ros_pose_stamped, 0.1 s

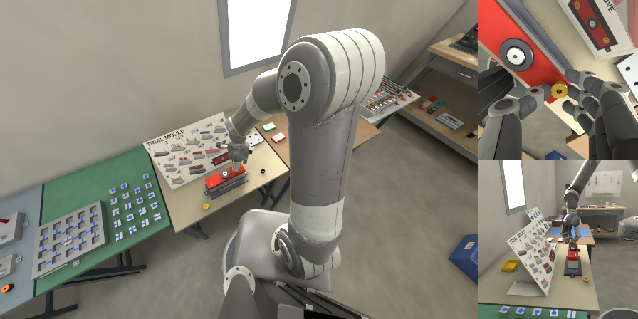R 414 243 139, 0 0 -100, 100 -7 0, 24, tips 0 -23 176, 30 18 177, 0 24 179, -30 19 177. Base. Camera 7 169 859, 51 9 -85, 17 -99 0
pose: {position: {x: 0.4143, y: 0.2429, z: 0.1392}, orientation: {x: 0.730, y: 0.683, z: 0.002, w: 0.001}}
gripper: {position: 0.0236}
thumb: {thumb_x: 0.0000, thumb_y: -0.0229, thumb_z: 0.1759}
index: {index_x: 0.0303, index_y: 0.0181, index_z: 0.1769}
middle: {middle_x: 0.0000, middle_y: 0.0240, middle_z: 0.1788}
ring: {ring_x: -0.0303, ring_y: 0.0187, ring_z: 0.1769}
base: {forward: 0.0000, left: 0.0000, turn_left: 0.000}

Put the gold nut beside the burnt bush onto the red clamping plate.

pose: {position: {x: 0.4142, y: 0.2440, z: 0.1381}, orientation: {x: 0.870, y: 0.494, z: 0.001, w: 0.002}}
gripper: {position: 0.0087}
thumb: {thumb_x: 0.0000, thumb_y: -0.0184, thumb_z: 0.1745}
index: {index_x: 0.0303, index_y: 0.0182, index_z: 0.1769}
middle: {middle_x: 0.0000, middle_y: 0.0180, middle_z: 0.1766}
ring: {ring_x: -0.0303, ring_y: 0.0189, ring_z: 0.1769}
